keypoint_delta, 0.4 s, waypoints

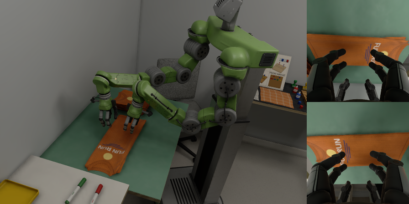R -153 861 1098, 16 99 -4, 26 0 97, 59, tips 18 -38 147, 18 37 147, -18 38 146, -18 -38 146. L -32 861 1066, -16 99 4, -26 0 -97, 59, tips 18 38 147, 18 -38 147, -18 -37 146, -18 38 146. Base. Camera 1001, 6 54 84, 99 -10 0

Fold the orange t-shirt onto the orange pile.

R504614511487501499493501507t500500500i500500500m500500500r500500500 L492614511507501494512501502t500500500i500500500m500500500r500500500 B500500500
